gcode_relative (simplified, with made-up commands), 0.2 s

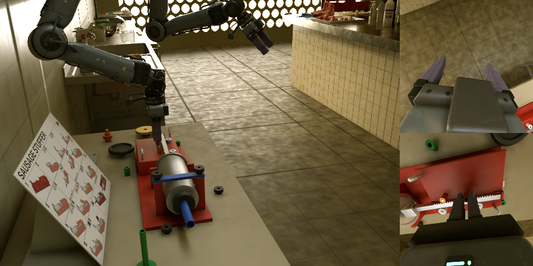R 159 -184 107, 0 0 -100, -50 87 0, 13. L 466 275 347, 64 6 -77, -3 -99 -10, 94. Base. Camera 750 -1401 643, -31 88 -37, 95 32 -4

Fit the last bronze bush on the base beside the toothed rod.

T1 G91 G1 X0.1 Y-0.1 Z-5.6 A0.0 B0.0 C0.0 S0.4
